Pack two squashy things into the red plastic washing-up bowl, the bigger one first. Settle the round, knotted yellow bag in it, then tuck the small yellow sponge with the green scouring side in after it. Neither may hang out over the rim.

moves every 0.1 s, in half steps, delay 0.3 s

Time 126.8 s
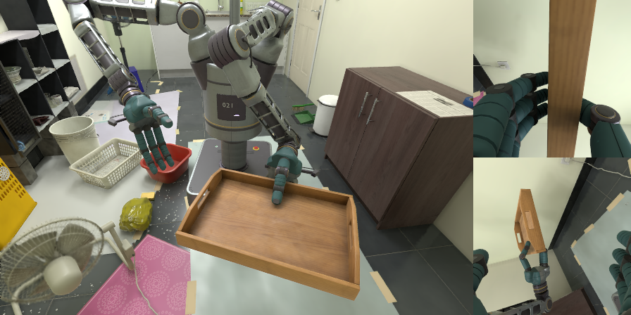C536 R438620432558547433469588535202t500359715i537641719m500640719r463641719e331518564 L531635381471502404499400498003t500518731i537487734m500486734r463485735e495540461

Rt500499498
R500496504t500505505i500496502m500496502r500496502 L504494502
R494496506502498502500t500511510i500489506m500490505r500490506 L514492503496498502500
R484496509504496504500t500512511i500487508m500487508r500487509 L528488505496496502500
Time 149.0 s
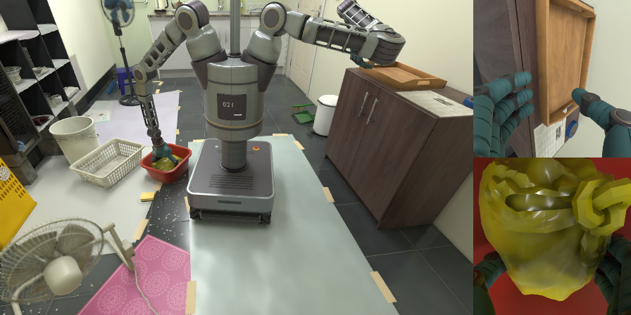C536 R363804645509598519409501541148t500405731i537585734m500581735r463580734e367609619 L707587631570571509570429509079t500555732i537448735m500448734r463448734e653551515

R498500500
hold
hold
Rt500513502i500493501m500496501r500496501
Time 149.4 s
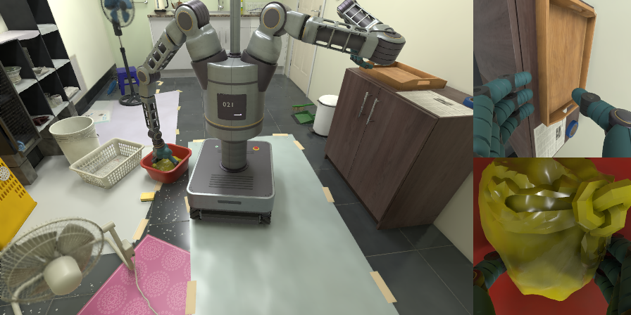C536 R363805645508598519409500541148t500405731i537585734m500581735r463580734e369611620 L707587630570571509570429509079t500555732i537448735m500448734r463448734e653551515

Rt500501503i500505502m500508502r500509502
Rt500493502i500518501m500517501r500517501
Rt500491501i500519499m500518499r500518499
Rt500490500i500516499m500519498r500521498
Rt500490499i500508499r500513499
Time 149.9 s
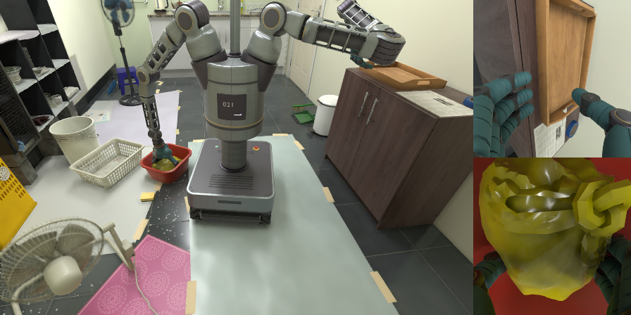C536 R363805645508598519409500541164t500400732i537594736m500591736r463590736e369611620 L707587630570571509570429509079t500555732i537448735m500448734r463448734e653551515

Ri500502500m500506500r500506500
Rt500497500m500499500
Ri500498500
Rt500502500r500499500
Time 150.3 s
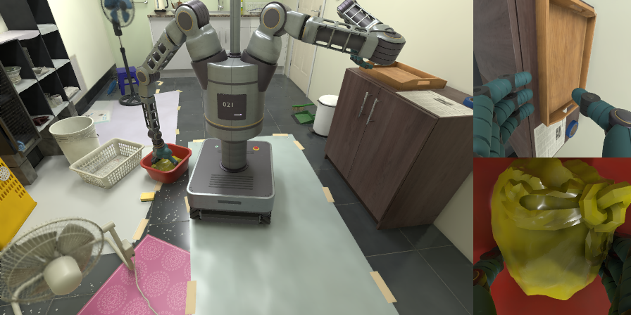C536 R362805645508598519409500541191t500390732i537609734m500609734r463609734e369611619 L707587631570571509570429509079t500555732i537448735m500448734r463448734e653551515

R500496500t500502500
R500490500
R498480500
R500468498500498500500
